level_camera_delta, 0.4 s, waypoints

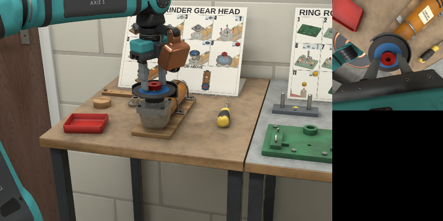R -44 391 1152, 0 100 0, 76 0 65, 49. Camera 532, -1 38 93, 100 3 0

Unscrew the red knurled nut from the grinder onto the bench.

R501500500500500500481
